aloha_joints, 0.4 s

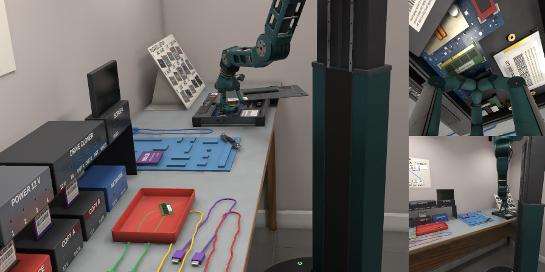R joints 97 23 61 -9 -44 -166, 10 -486 25, 0 -1 -100, 29 96 -1, 5, tips 0 -11 136, 9 5 136, -9 5 136. Torso joints 784. Base. Camera 1215 1138 602, -53 -79 -31, -82 57 -6
[1.689, 0.398, 1.063, -0.163, -0.768, -2.890, 0.03, 0.000, -0.011, 0.136, 0.009, 0.005, 0.136, -0.009, 0.005, 0.136, 0.784, 0.000, 0.000, 0.000]

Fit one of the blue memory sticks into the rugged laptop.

[1.689, 0.372, 1.217, -0.144, -0.898, -2.918, 0.17, 0.000, -0.022, 0.137, 0.020, 0.011, 0.136, -0.020, 0.011, 0.136, 0.784, 0.000, 0.000, -0.001]
